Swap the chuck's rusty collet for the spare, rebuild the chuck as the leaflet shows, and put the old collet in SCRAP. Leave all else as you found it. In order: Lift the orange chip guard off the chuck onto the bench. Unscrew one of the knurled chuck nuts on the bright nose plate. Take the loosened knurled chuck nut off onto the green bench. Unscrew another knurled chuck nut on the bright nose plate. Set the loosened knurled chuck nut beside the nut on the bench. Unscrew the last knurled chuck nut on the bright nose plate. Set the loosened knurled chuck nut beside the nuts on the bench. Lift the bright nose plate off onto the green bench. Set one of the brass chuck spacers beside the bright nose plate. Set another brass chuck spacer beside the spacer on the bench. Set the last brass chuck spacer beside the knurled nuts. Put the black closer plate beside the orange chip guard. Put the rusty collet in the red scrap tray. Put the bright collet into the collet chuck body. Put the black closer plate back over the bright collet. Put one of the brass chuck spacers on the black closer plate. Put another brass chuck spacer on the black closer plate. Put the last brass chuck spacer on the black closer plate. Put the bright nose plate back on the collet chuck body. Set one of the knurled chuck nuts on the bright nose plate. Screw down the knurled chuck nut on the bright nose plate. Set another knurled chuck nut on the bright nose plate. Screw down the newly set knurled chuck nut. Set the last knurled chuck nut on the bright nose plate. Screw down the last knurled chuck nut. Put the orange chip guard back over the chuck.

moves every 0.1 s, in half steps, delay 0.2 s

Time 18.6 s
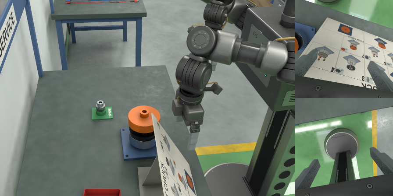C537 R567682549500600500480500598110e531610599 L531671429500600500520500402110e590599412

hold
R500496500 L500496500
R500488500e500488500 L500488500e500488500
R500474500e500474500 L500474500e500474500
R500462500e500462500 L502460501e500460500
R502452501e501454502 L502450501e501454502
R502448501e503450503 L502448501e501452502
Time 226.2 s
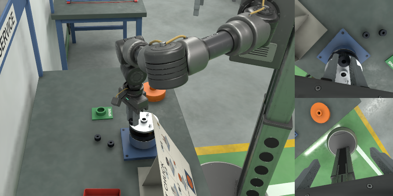C537 R557640587500600500530500595110e549567647 L493700474499600500436500577024e512607422

L549522518501482498500
L522516509500490500500
hold
hold
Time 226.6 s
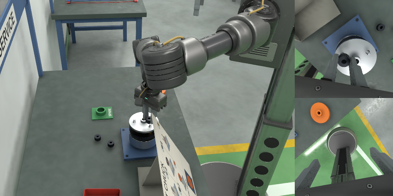C537 R557640587500600500530500595110e548567647 L506703479500600500424500564024e511609424

hold
L501506498500502500500
L500514500
L500518500500502500500
L500516500500502500500
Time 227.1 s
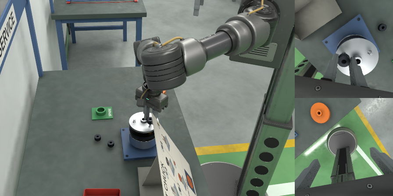C537 R557640587500600500530500595110e548567647 L507704479500600500423500564024e511610424

L500512500500502500500
hold
hold
hold
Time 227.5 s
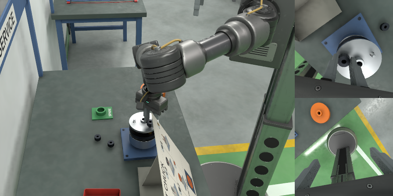C537 R557640587500600500530500595110e548567647 L507707479500600500424500565024e510612424

L498502499500518500500
L498502499500540500500
L498502499500574500500
L498502499500600500500e498498504
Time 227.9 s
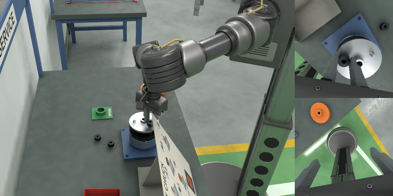C537 R557640587500600500530500595110e548567647 L507707479500600500427500568024e510612424

L498502499500616500500
L498502499500620500500
L498502499500620500500e498496499
L498502499500620500500
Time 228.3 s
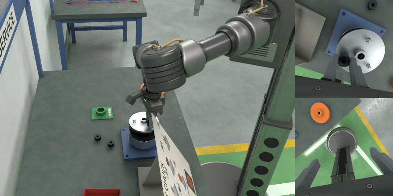C537 R557640587500600500530500595110e549567647 L507707479500600500479500598024e510612424

L498502499500622500500
L498502499500622500500
L498502499500622500500e499498502
L498502499500620500500
